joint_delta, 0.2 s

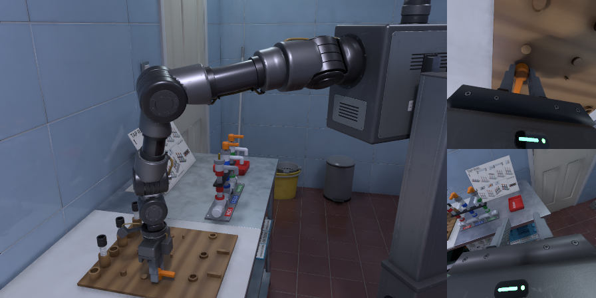R joints 80 54 -123 105 20 -7 -104, 605 -215 293, 66 67 -35, 71 -70 0, 48. L joints 57 83 -132 86 -15 0 -30, 181 663 34, 1 0 -100, 82 -57 0, 27. Torso joints 931. Camera -646 788 682, 88 -35 -33, -37 -93 -1

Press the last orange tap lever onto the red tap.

R500500500499500501500500 L552548535559414472478473
